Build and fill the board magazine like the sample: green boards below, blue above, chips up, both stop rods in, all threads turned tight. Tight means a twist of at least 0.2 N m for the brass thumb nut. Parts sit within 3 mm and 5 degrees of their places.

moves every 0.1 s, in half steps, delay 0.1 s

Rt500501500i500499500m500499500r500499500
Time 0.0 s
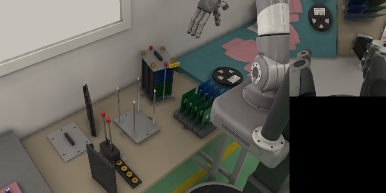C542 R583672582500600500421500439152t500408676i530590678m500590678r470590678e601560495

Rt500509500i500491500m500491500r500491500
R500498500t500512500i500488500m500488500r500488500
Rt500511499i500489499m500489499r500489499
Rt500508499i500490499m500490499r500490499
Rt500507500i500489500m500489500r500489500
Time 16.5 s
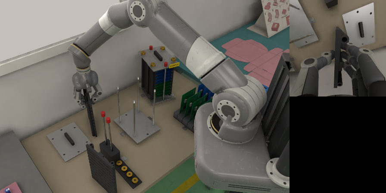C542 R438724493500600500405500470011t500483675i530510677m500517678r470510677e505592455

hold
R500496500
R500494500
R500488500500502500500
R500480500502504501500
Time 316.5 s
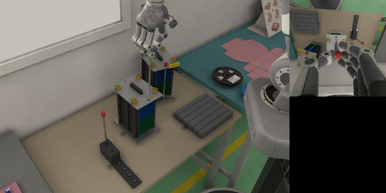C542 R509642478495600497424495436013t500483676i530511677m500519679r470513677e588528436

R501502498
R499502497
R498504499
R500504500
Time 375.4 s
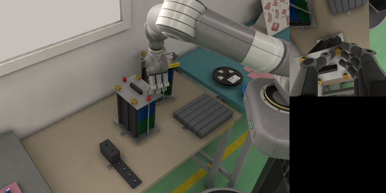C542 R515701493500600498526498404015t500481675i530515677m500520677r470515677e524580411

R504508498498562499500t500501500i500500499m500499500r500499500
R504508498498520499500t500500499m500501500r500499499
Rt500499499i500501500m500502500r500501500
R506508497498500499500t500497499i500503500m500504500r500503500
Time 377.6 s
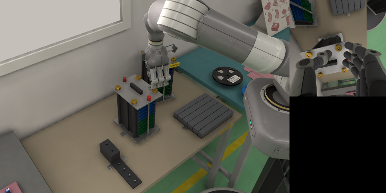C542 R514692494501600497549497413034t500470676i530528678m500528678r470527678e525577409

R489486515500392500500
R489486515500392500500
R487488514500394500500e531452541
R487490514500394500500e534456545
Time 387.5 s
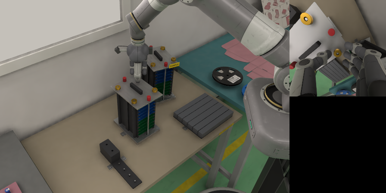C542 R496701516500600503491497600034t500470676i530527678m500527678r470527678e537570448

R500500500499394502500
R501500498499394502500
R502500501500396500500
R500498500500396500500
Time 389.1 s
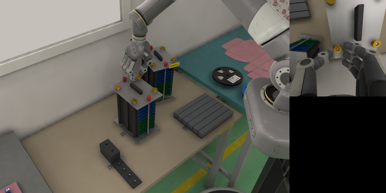C542 R494701519494600496414493450027t500474675i530525678m500525678r470525678e556568473

Rt500498500i500501500m500501500r500501500
R500502500t500503500i500499500m500499500r500499500
R500504500t500500501
R501504498t500503500
R501504498t500501501i500498501m500498501r500498501
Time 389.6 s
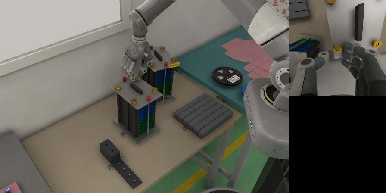C542 R494702519494600496414493450025t500475675i530523678m500524678r470523678e555568473

Rt500504500i500496500m500496500r500496500
R500500500t500504500i500496500m500496500r500495500
Rt500505500i500495500m500495500r500495500
Rt500504500i500495500m500495500r500495500
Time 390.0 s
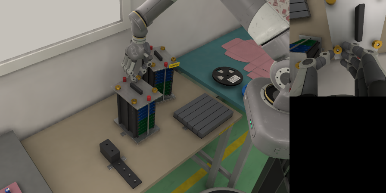C542 R494702519494600496414493450018t500479676i530520678m500520678r470519678e555568473

Rt500504500i500495500m500495500r500495500
Rt500499500i500495500m500495500r500495500
Rt500504498i500499499m500498499r500499499
Rt500509496i500498498m500496498r500498498
hold
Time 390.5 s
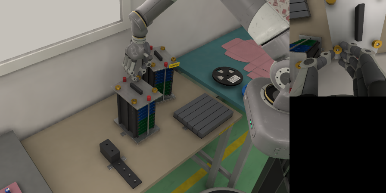C542 R494702519494600496414493450012t500480676i530514678m500516679r470514678e555568473

Rt500509497i500497499r500498499
Rt500509497i500496499m500495498r500498500
Rt500511496i500494498m500494497r500497499
Rt500512495i500493498m500493497r500497499
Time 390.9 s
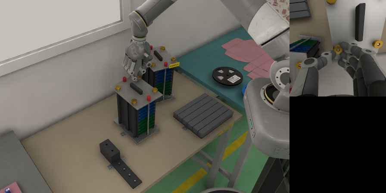C542 R495702519494600496414493450009t500483675i530515677m500516678r470511676e555568473

R499498497499502502500t500514494i500492497m500492497r500496498
R501498498499512502500t500515493i500491497m500491497r500496499
R501498498500522500500t500516493
R502498497500534500500i500490497m500490497r500498500
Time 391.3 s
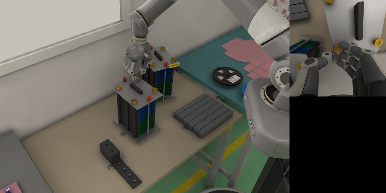C542 R495702519493600497411492456006t500485674i530514677m500515677r470507675e556568473

R504498498500546500500
R505498496500556500500
R506498494500562500500
R506498494500564500500
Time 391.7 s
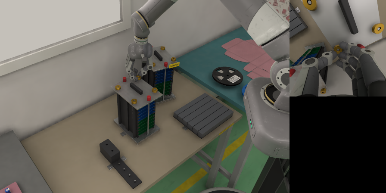C542 R496702520492600499401492491004t500486674i530513677m500514677r470506675e554567470

R505498491498564499500
R503498490498560499500t500513494i500493497m500492497
R502498489500552500500t500509496i500495498m500494498
R501498491500532500500t500503499i500498499m500498499
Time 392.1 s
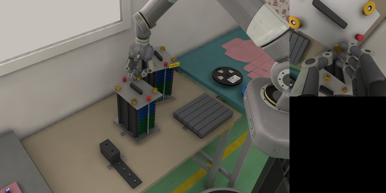C542 R498702520493600502407492535004t500486674i530514678m500513677r470506675e550565465

Rt500499500i500499500m500501500r500501500
R496498491t500497500i500500499m500503500r500503500
Rt500496500i500501499m500505500r500504500
Rt500495500i500503499m500505500r500505500
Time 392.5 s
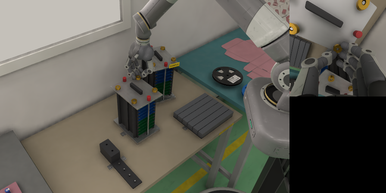C542 R498702520493600503410492543007t500484674i530517678m500515677r470507675e549565463

R496498491t500491501i500507500m500507501r500511502
Rt500490501m500506501r500512503
Rt500491501i500504501r500510503
Rt500493501r500506502
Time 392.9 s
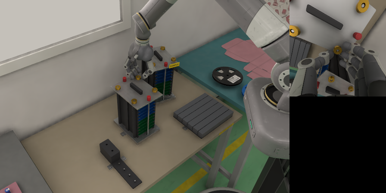C542 R497702519493600503410493543024t500475675i530523678m500522678r470519677e549565462

R500498500500496500500
R498496503500468500500t500502500r500502500
R495494504500438500500
R493496505500416500500t500504500
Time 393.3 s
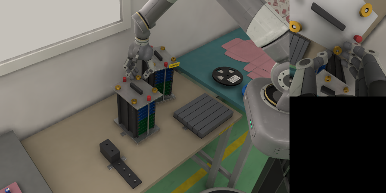C542 R497702519493600502404493527028t500471676i530524678m500523678r470523678e550565463

R489500503500404500500e520512533
R488500500500410500500
R490500497500426500500
R496500500500456500500
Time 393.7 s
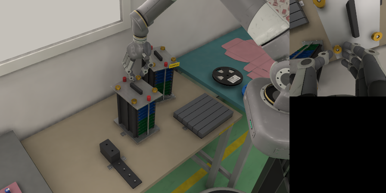C542 R495701519493600497408493461025t500474676i530524678m500523678r470523678e554567470

R500500500
hold
hold
hold
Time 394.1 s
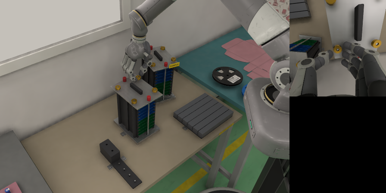C542 R494701519494600496414493450025t500474676i530524678m500523678r470523678e555568472

R500502500502500501500
R500504500
hold
R500502500t500504500i500495500m500496500r500496500
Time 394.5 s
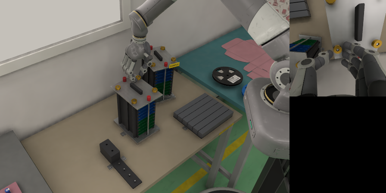C542 R494702519494600497414493450025t500474676i530524678m500523678r470523678e555568472

Rt500505500i500494500m500495500
Rt500505500i500494500m500495500r500496500
Rt500505500i500494500m500495500r500496500
Rt500505500i500494500m500495500r500496500
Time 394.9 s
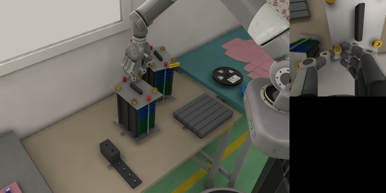C542 R494702519494600497414493450016t500479676i530518678m500518678r470519678e555568472

Rt500501500m500495500r500496500
Rt500499500r500495500
Rt500505498i500497499m500498499r500499500
Rt500513495i500494497m500495498r500497498
Rt500520492i500491496m500492497r500494497
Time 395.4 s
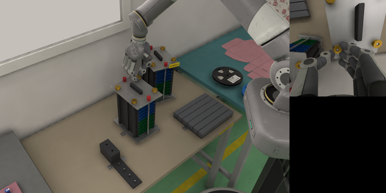C542 R494702519493600497414493450011t500480676i530514679m500514678r470514678e555568472

Rt500520492i500490496m500491496r500493497
Ri500489496m500490496
Rt500515493i500488495
Rt500513494
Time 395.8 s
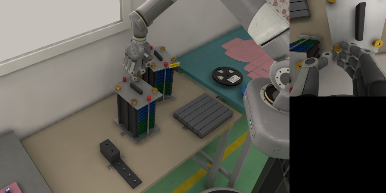C542 R494702519493600497414493450005t500486675i530514678m500514678r470508675e555568472

R500498496500502500500t500512495i500489496m500491497r500501501
R502498497500512500500t500511495
R504498498500528500500i500490496m500492497
R506500497500548500500t500510496i500491497r500501500
R507500495500564500500t500509496i500492497r500501500
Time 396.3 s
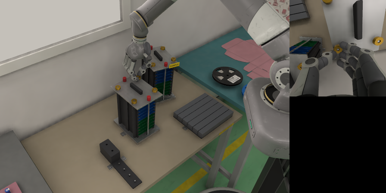C542 R495702520493600498409493459005t500485675i530514678m500514678r470508676e555568472

R508498493497572501500t500511495m500493497
R510500492497570501500t500510496i500489496m500496499
R507500488498544499500i500489496m500500501
Rt500508497i500490497
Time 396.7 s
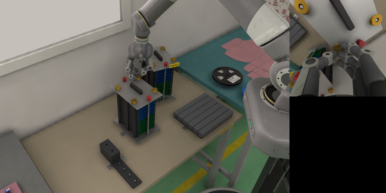C542 R496702521492600501401492507000t500487674i530515679m500509676r470509676e552566467

Rt500507498i500490497
Rt500506498r500501501
R497500489500504500500t500504498i500491496m500499499r500502501
R500500488500520500500i500491497
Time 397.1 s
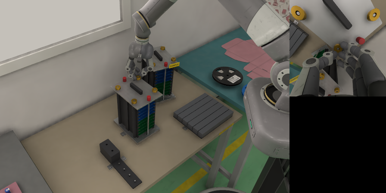C542 R497702520492600501401492513001t500487675i530515679m500511678r470509676e551566466

R500502488500534500500t500502499i500492497m500501500r500502501
R502502489498540499500
R500500488498538499500i500495498m500499500r500501500
R499502490499524502500t500502500i500498500r500500499
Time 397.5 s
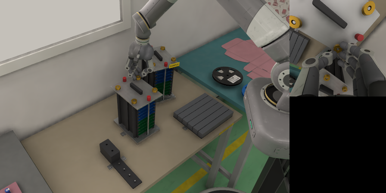C542 R498702520493600503406493534004t500486675i530514679m500513678r470511677e549565463

Rt500500499i500501500m500499499
Rt500499500i500503500m500501499r500502500
Rt500497499i500503499m500502499r500504500
Rt500496500i500503499m500504500r500505500
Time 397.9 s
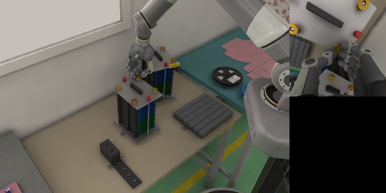C542 R498702520493600504410492543006t500485675i530517680m500515678r470512676e549565462

Rt500489501i500508499m500508500r500509501
R495500493t500488501i500506499
Rt500489501m500505500r500506501
Rt500492501i500501500
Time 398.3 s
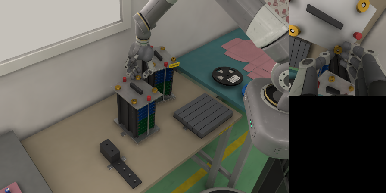C542 R498702519493600503410492543021t500476675i530523678m500521677r470520677e549565462

Rt500496501r500502501
R500496500t500502500i500499500
R500494500t500504500
hold
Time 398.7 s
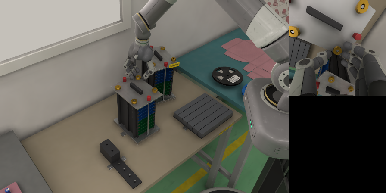C542 R497702518493600503410492543030t500470676i530524678m500523678r470523678e549565462

hold
hold
Rt500501500
hold
R500496500
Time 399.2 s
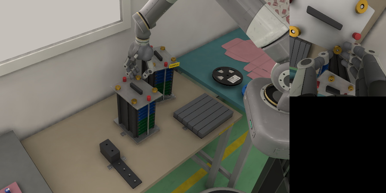C542 R497701518493600503410492543026t500474676i530524678m500523678r470523678e549564461

R500484500
R501472498500498500500
R506462494500488500500
R512460484501472498500
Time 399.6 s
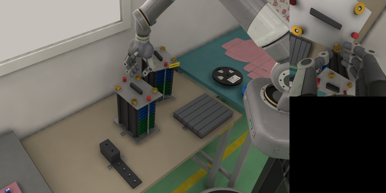C542 R498697518493600503409492542025t500474676i530524678m500523678r470523678e550562461

R531464458499444497500
R552476431498418499500
R562500418500406500500
R558522420500406500500
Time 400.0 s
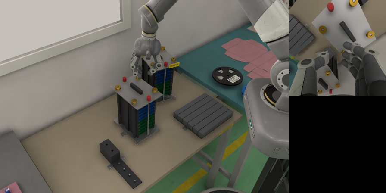C542 R506691507492600500400492494025t500474676i530524678m500523678r470523678e559552459

R540536443499430497500
R523540469499458497500
R508536486498482499500
R502528497
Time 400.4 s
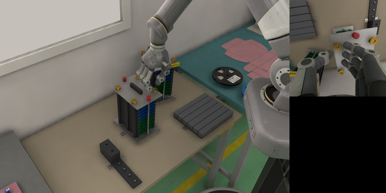C542 R514698496494600497414493450025t500474676i530524678m500523678r470523678e565550461

R502516501
hold
R500500500500500500500
hold
hold
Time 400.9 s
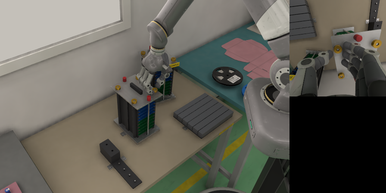C542 R514701496494600497414493450025t500474676i530524678m500523678r470523678e564552463

R500502500
R500504500
hold
Rt500504500i500496500m500497500r500496500
R500500500t500505500i500495500m500496500r500495500
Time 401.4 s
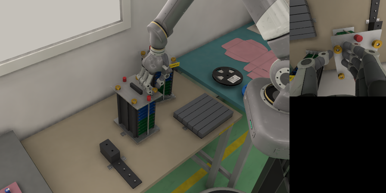C542 R514702496494600497414493450025t500474676i530523678m500523678r470523678e563552464

Rt500505500i500495500r500495500
Rt500505500i500495500m500496500r500495500
Rt500505500i500495500m500496500r500495500
Rt500505500i500495500m500496500r500495500
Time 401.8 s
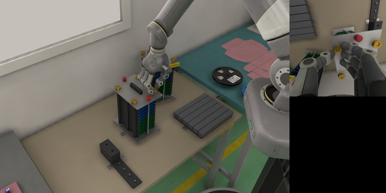C542 R514702496494600497414493450015t500480676i530517678m500519678r470517678e563552464

Rt500499500i500496500m500496500
Rt500504498i500498499m500499499r500499499
Rt500512495i500495497m500495498r500496498
Rt500519492i500492496m500492497r500493497
Rt500519491i500491496m500491497r500492497
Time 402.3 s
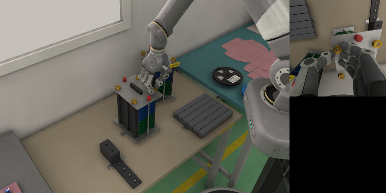C542 R514702496494600497414493450012t500482676i530515678m500517678r470513677e563552464

Rt500518492i500490496m500490497
Ri500489496
Rt500516493m500491497
R498498496500502500500t500515493
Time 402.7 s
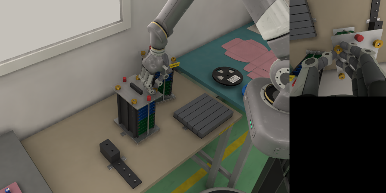C542 R514702496494600497414493450006t500486674i530514678m500515677r470505674e563552464

R499498497500510500500
R501498498500522500500
R504498498500536500500t500514494m500492497
R504498498500546500500
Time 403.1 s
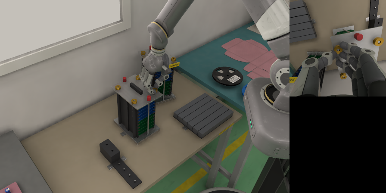C542 R514702496494600497410493457005t500486674i530514677m500515677r470505674e563552463

R505498496500556500500t500513494i500491497m500493497r500501500
R505498496500562500500
R506498494500564500500t500513495
R504498493500564500500
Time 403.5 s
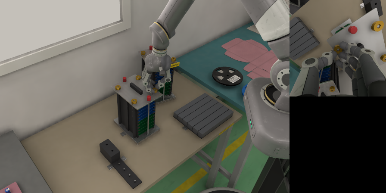C542 R516702497493600500400493496005t500486674i530513677m500514677r470505674e560551459

R505498491500560500500
R502498492500552500500t500509496i500494497m500496498
R499498490498532499500t500503499i500497499m500499500
Rt500499500i500499499m500502501r500501500
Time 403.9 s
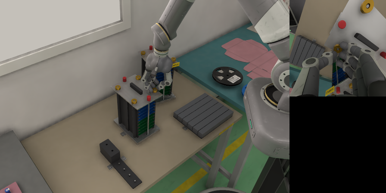C542 R517702497493600503408493539003t500486675i530515678m500513676r470506674e557550453

Rt500497500i500500499m500504501r500502500
Rt500496499i500501499m500505500r500504500
Rt500495499i500502499m500506500r500505500
Rt500491500i500507500m500507501r500512502
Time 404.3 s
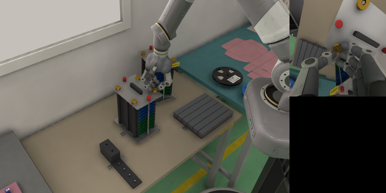C542 R517702497494600503410493543008t500484675i530517678m500515677r470508674e556551452

R497500494t500491501r500512503
Rt500491501i500504501m500504501r500510503
Rt500493501r500506502
R499500497500496500500
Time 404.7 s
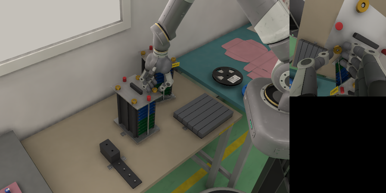C542 R517702496494600503410493543024t500474675i530523678m500522678r470520677e556550452

R497496501500468500500t500500501
R495494504500436500500t500503500r500501500e520498525
R493496505499416502500
R489500503499406502500r500501500
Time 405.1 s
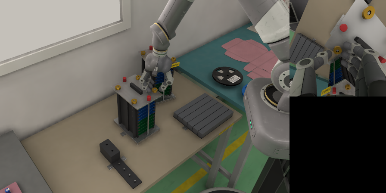C542 R516701496494600501402493520028t500472676i530523678m500523678r470522678e558550455

R489500503500410500500
R491500499500424500500t500501500
R494500499500456500500
hold
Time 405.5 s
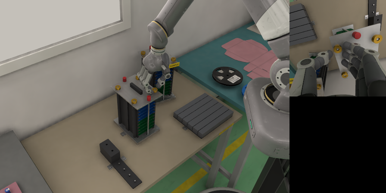C542 R514701496494600497411493455026t500473676i530523678m500523678r470523678e563552463

hold
hold
hold
R500502500
R501504498
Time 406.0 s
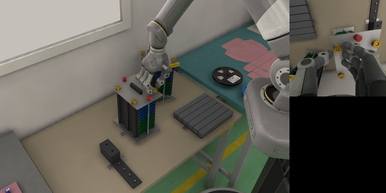C542 R514701496494600496414493450025t500474676i530523678m500523678r470523678e564552463

Rt500504500i500495500m500496500r500496500
Rt500505500i500494500
Rt500505500i500494500m500495500r500496500
Rt500505500i500494499m500495500r500496500
